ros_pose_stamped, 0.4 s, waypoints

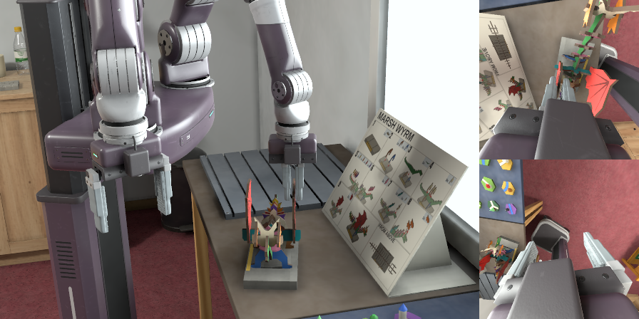R 166 -440 288, 0 0 -100, -71 -71 0, 94. L 354 -55 168, 1 -3 -100, -99 -13 0, 13. Base. Camera 553 -1306 719, -23 91 -35, 97 23 -4
right_pose: {position: {x: 0.1659, y: -0.4400, z: 0.2877}, orientation: {x: -0.924, y: 0.381, z: -0.001, w: 0.000}}
right_gripper: {position: 0.0940}
left_pose: {position: {x: 0.3544, y: -0.0553, z: 0.1679}, orientation: {x: 0.753, y: -0.658, z: 0.013, w: 0.008}}
left_gripper: {position: 0.0133}
base: {forward: 0.0000, left: 0.0000, turn_left: 0.000}

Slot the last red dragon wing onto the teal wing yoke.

right_pose: {position: {x: 0.1657, y: -0.4402, z: 0.2877}, orientation: {x: -0.924, y: 0.381, z: -0.001, w: 0.000}}
left_pose: {position: {x: 0.3547, y: -0.0549, z: 0.1868}, orientation: {x: 0.753, y: -0.658, z: 0.013, w: 0.008}}
base: {forward: -0.0002, left: -0.0001, turn_left: 0.000}
